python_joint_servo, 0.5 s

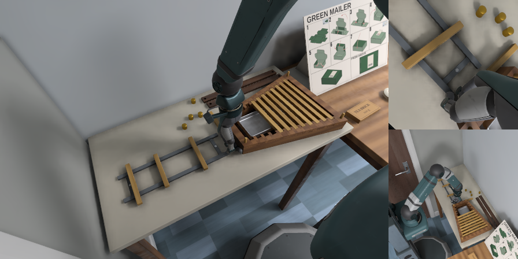R joints -13 49 110 32 13, 419 105 23, -73 -2 -68, 68 -4 -73, 0, tips 34 62 107, 20 42 64, 5 48 119. Torso joints 686. Base. Camera 142 357 594, 58 -25 -78, -49 -87 -9
arm.servo_j([-0.224, 0.851, 1.918, 0.554, 0.235])
arm.gripper.move(0.000)
arm.move_thumb(0.034, 0.062, 0.107)
arm.move_index(0.020, 0.042, 0.064)
arm.move_middle(0.005, 0.048, 0.119)
torso.move(0.686)
base.move(0.000, 0.000, 0.000)

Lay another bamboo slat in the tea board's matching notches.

arm.servo_j([-0.197, 0.913, 1.756, 0.653, 0.208])
arm.move_thumb(0.034, 0.063, 0.106)
arm.move_middle(0.004, 0.048, 0.120)
